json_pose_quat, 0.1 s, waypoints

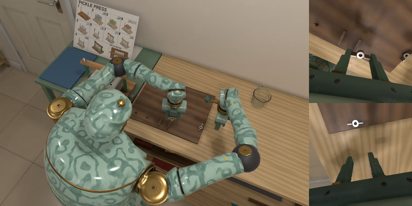R 562 -252 102, 0 0 -100, 95 30 0, 35. L 461 -54 89, 0 1 -100, 53 -85 0, 43. Base. Camera -133 -387 1123, 47 36 -81, 63 -78 2
{"right": {"position": [0.562, -0.252, 0.102], "rotation": [0.000, 0.592, 0.806, -0.003], "gripper": 0.035}, "left": {"position": [0.461, -0.054, 0.089], "rotation": [0.002, -0.962, -0.273, -0.002], "gripper": 0.043}, "base": [0.000, 0.000, 0.000]}

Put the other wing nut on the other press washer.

{"right": {"position": [0.551, -0.216, 0.102], "rotation": [-0.001, 0.594, 0.805, -0.002]}, "left": {"position": [0.467, 0.014, 0.117], "rotation": [0.004, -0.940, -0.342, 0.003], "gripper": 0.033}, "base": [0.000, 0.000, 0.001]}
